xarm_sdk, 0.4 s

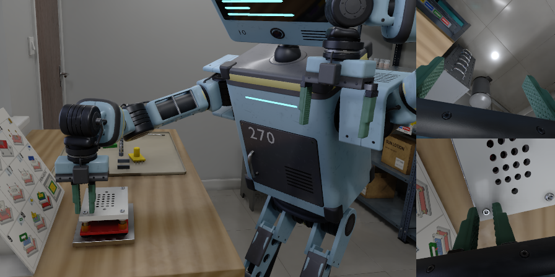R 611 -162 87, -1 0 -100, -83 56 1, 20. L 331 277 338, 0 0 -100, 0 100 0, 110. Base. Camera 994 616 491, -68 -68 -26, -72 70 5
right.set_servo_cartesian([611.1, -162.2, 87.0, 179.7, -0.4, -124.1])
right.set_gripper_position(155)
left.set_servo_cartesian([331.3, 277.1, 337.8, 180.0, 0.0, -180.0])
left.set_gripper_position(850)
base.move(0.0, 0.0, 0.0)

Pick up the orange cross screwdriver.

right.set_servo_cartesian([610.9, -162.3, 90.6, 179.6, -0.2, -125.0])
left.set_servo_cartesian([331.4, 277.0, 337.6, 180.0, -0.1, -180.0])
